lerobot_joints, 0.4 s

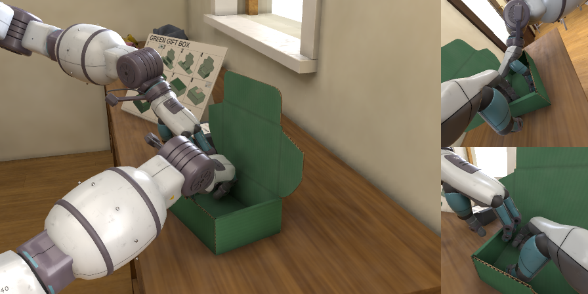R joints 31 12 -25 98 42 -57 9, 651 69 30, -9 52 -85, 92 37 14, 48, tips 21 24 153, 29 92 154, 6 92 154. L joints 61 53 -66 111 54 -43 -9, 638 134 80, 21 4 -98, -47 88 -7, 48, tips 21 -23 153, 30 -92 155, 6 -91 154. Torso joints 514. Base. Camera 407 -845 535, 28 88 -38, 95 -30 -1
{"right_j1.pos": 30.9, "right_j2.pos": 12.1, "right_j3.pos": -25.2, "right_j4.pos": 98.5, "right_j5.pos": 41.6, "right_j6.pos": -56.7, "right_j7.pos": 9.4, "right_grip.pos": 40, "right_thumb_x.pos": 21.2, "right_thumb_y.pos": 24.1, "right_thumb_z.pos": 152.9, "right_index_x.pos": 29.5, "right_index_y.pos": 92.4, "right_index_z.pos": 154.1, "right_middle_x.pos": 5.8, "right_middle_y.pos": 92.0, "right_middle_z.pos": 154.1, "left_j1.pos": 61.2, "left_j2.pos": 52.9, "left_j3.pos": -66.1, "left_j4.pos": 111.4, "left_j5.pos": 53.9, "left_j6.pos": -43.4, "left_j7.pos": -9.0, "left_grip.pos": 40, "left_thumb_x.pos": 20.8, "left_thumb_y.pos": -23.5, "left_thumb_z.pos": 152.9, "left_index_x.pos": 29.9, "left_index_y.pos": -92.2, "left_index_z.pos": 154.7, "left_middle_x.pos": 5.7, "left_middle_y.pos": -91.2, "left_middle_z.pos": 154.2, "t1.pos": 514.4, "forward.pos": 0.0, "left.pos": 0.0, "turn_left.pos": 0.0}

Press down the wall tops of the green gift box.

{"right_j1.pos": 30.8, "right_j2.pos": 12.1, "right_j3.pos": -25.2, "right_j4.pos": 98.4, "right_j5.pos": 41.7, "right_j6.pos": -56.6, "right_j7.pos": 9.4, "right_grip.pos": 41, "right_thumb_x.pos": 20.9, "right_thumb_y.pos": 23.8, "right_thumb_z.pos": 153.0, "right_index_x.pos": 30.0, "right_index_y.pos": 92.5, "right_index_z.pos": 154.6, "right_middle_x.pos": 5.9, "right_middle_y.pos": 92.1, "right_middle_z.pos": 153.9, "left_j1.pos": 61.0, "left_j2.pos": 53.1, "left_j3.pos": -66.1, "left_j4.pos": 111.6, "left_j5.pos": 53.7, "left_j6.pos": -43.3, "left_j7.pos": -8.8, "left_grip.pos": 40, "left_thumb_x.pos": 20.9, "left_thumb_y.pos": -23.1, "left_thumb_z.pos": 152.7, "left_index_x.pos": 29.9, "left_index_y.pos": -91.8, "left_index_z.pos": 154.6, "left_middle_x.pos": 5.7, "left_middle_y.pos": -91.8, "left_middle_z.pos": 154.1, "t1.pos": 514.4, "forward.pos": 0.0, "left.pos": 0.0, "turn_left.pos": 0.0}
